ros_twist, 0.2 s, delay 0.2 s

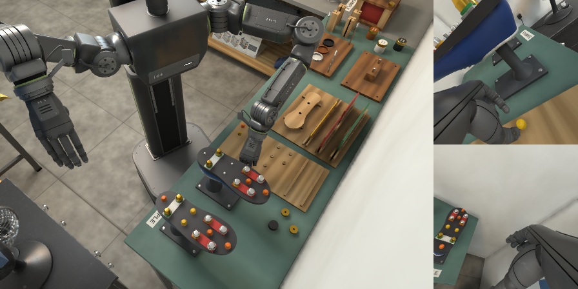R 434 -368 476, 0 0 -100, 100 0 0, 81, tips 13 -10 103, 18 89 104, 3 90 105, -11 90 102, -24 88 86. L 469 79 53, 0 0 -100, -56 83 0, 15, tips 13 -20 104, 13 -58 105, 6 -37 62, -8 -34 56, -18 -33 50. Base. Camera 891 -315 1015, -47 30 -83, 52 85 2

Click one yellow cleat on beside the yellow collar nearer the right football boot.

right_twist: {linear: {x: 0.000, y: 0.000, z: 0.000}, angular: {x: 0.00, y: 0.00, z: 0.00}}
right_gripper: {position: 0.081}
right_thumb: {thumb_x: 0.000, thumb_y: 0.000, thumb_z: 0.000}
right_index: {index_x: 0.000, index_y: 0.000, index_z: 0.000}
right_middle: {middle_x: 0.000, middle_y: 0.000, middle_z: 0.000}
right_ring: {ring_x: 0.000, ring_y: 0.000, ring_z: 0.000}
right_little: {little_x: 0.000, little_y: 0.000, little_z: 0.000}
left_twist: {linear: {x: 0.004, y: -0.002, z: -0.073}, angular: {x: 0.00, y: 0.00, z: 0.00}}
left_gripper: {position: 0.015}
left_thumb: {thumb_x: 0.000, thumb_y: 0.000, thumb_z: 0.000}
left_index: {index_x: 0.000, index_y: 0.000, index_z: 0.000}
left_middle: {middle_x: 0.000, middle_y: 0.000, middle_z: 0.000}
left_ring: {ring_x: 0.000, ring_y: 0.000, ring_z: 0.000}
left_little: {little_x: 0.000, little_y: 0.000, little_z: 0.000}
cmd_vel: {linear: {x: 0.000, y: 0.000}, angular: {z: 0.00}}
